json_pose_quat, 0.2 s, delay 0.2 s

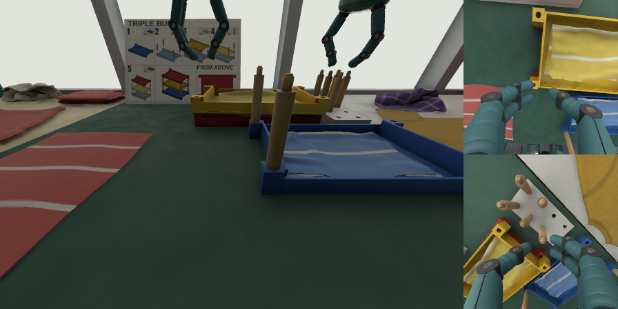R 625 -271 144, 0 0 -100, -70 -71 0, 29, tips 0 -24 146, 12 22 147, -12 22 147. L 582 64 159, 0 0 -100, 0 -100 0, 22, tips 0 20 145, 12 -19 146, -12 -19 146. Base. Head 0 32. Camera 187 0 146, 85 0 -53, 0 -100 0
{"right": {"position": [0.625, -0.271, 0.144], "rotation": [0.002, -0.925, 0.380, 0.000], "gripper": 0.029, "thumb": [0.000, -0.024, 0.146], "index": [0.012, 0.022, 0.147], "middle": [-0.012, 0.022, 0.147]}, "left": {"position": [0.582, 0.064, 0.159], "rotation": [0.000, 1.000, -0.002, -0.001], "gripper": 0.022, "thumb": [0.000, 0.020, 0.145], "index": [0.012, -0.019, 0.146], "middle": [-0.012, -0.019, 0.146]}, "base": [0.000, 0.000, 0.000], "head": [0.001, 0.558]}

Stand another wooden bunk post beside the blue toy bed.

{"right": {"position": [0.625, -0.271, 0.113]}, "left": {"position": [0.582, 0.064, 0.158], "thumb": [0.000, 0.020, 0.146], "index": [0.012, -0.020, 0.146], "middle": [-0.012, -0.020, 0.146]}}
